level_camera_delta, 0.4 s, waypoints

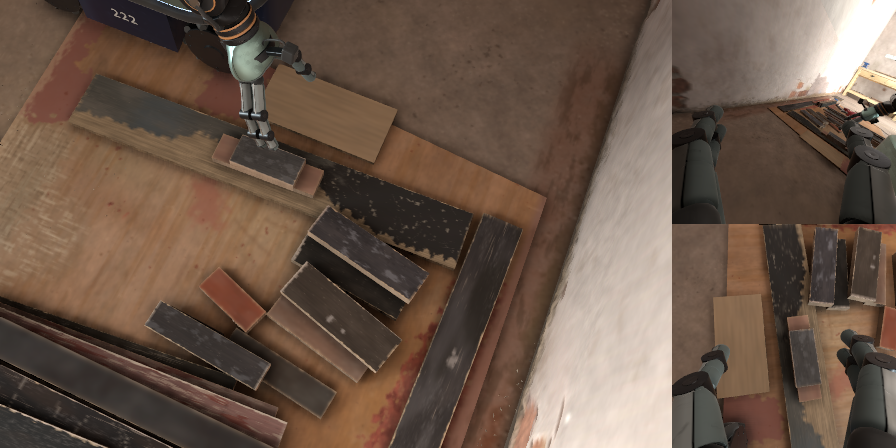R -43 922 517, 40 87 -28, -45 -9 -89, 123, tips 0 -71 146, 12 70 147, -12 69 147. L 237 808 1008, 22 7 -97, -92 -32 -23, 126, tips 0 75 145, 12 -74 147, -12 -74 147. Camera 1085, 3 94 33, 100 -3 0

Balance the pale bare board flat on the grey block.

R557583566531496546503t500498500i500501500m500502500 L500500500500500500500
